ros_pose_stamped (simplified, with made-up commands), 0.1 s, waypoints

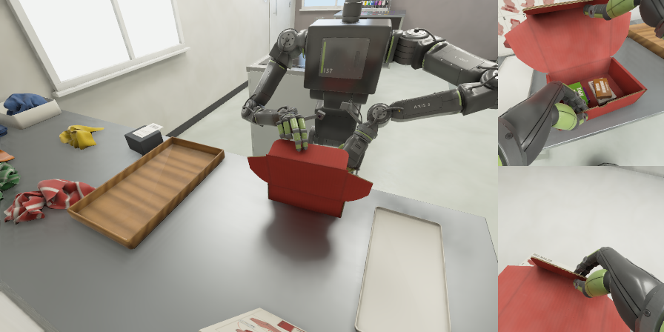R 576 -27 1082, 83 40 -39, 42 0 91, 5, tips 15 38 124, 24 57 126, 6 59 127, -10 43 56, -22 42 51. L 435 42 926, -6 -51 -86, -100 1 6, 0, tips 14 -40 124, 23 -52 124, 6 -52 125, -10 -43 56, -22 -42 50. Base. Camera 1137 88 1450, -72 -35 -60, -40 91 -6
right_pose: {position: {x: 0.5760, y: -0.0274, z: 1.0821}, orientation: {x: 0.506, y: 0.662, z: 0.493, w: 0.250}}
right_gripper: {position: 0.0048}
right_thumb: {thumb_x: 0.0154, thumb_y: 0.0381, thumb_z: 0.1240}
right_index: {index_x: 0.0238, index_y: 0.0572, index_z: 0.1256}
right_middle: {middle_x: 0.0063, middle_y: 0.0585, middle_z: 0.1268}
right_ring: {ring_x: -0.0105, ring_y: 0.0426, ring_z: 0.0555}
right_little: {little_x: -0.0220, little_y: 0.0417, little_z: 0.0510}
left_pose: {position: {x: 0.4346, y: 0.0418, z: 0.9262}, orientation: {x: 0.684, y: -0.680, z: 0.164, w: 0.207}}
left_gripper: {position: 0.0000}
left_thumb: {thumb_x: 0.0143, thumb_y: -0.0395, thumb_z: 0.1242}
left_index: {index_x: 0.0230, index_y: -0.0524, index_z: 0.1244}
left_middle: {middle_x: 0.0059, middle_y: -0.0524, middle_z: 0.1252}
left_ring: {ring_x: -0.0104, ring_y: -0.0427, ring_z: 0.0558}
left_little: {little_x: -0.0217, little_y: -0.0420, little_z: 0.0504}
base: {forward: 0.0000, left: 0.0000, turn_left: 0.000}

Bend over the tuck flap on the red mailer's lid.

right_pose: {position: {x: 0.5682, y: -0.0275, z: 1.0906}, orientation: {x: 0.522, y: 0.671, z: 0.475, w: 0.228}}
right_gripper: {position: 0.0179}
right_thumb: {thumb_x: 0.0154, thumb_y: 0.0320, thumb_z: 0.1240}
right_index: {index_x: 0.0239, index_y: 0.0649, index_z: 0.1247}
right_middle: {middle_x: 0.0063, middle_y: 0.0647, middle_z: 0.1255}
right_ring: {ring_x: -0.0100, ring_y: 0.0405, ring_z: 0.0602}
right_little: {little_x: -0.0210, little_y: 0.0392, little_z: 0.0546}
left_pose: {position: {x: 0.4339, y: 0.0423, z: 0.9243}, orientation: {x: 0.683, y: -0.681, z: 0.161, w: 0.209}}
left_gripper: {position: 0.0008}
left_thumb: {thumb_x: 0.0143, thumb_y: -0.0420, thumb_z: 0.1232}
left_index: {index_x: 0.0230, index_y: -0.0519, index_z: 0.1239}
left_middle: {middle_x: 0.0060, middle_y: -0.0514, middle_z: 0.1242}
left_ring: {ring_x: -0.0107, ring_y: -0.0431, ring_z: 0.0556}
left_little: {little_x: -0.0208, little_y: -0.0408, little_z: 0.0517}
base: {forward: 0.0005, left: 0.0009, turn_left: 0.000}
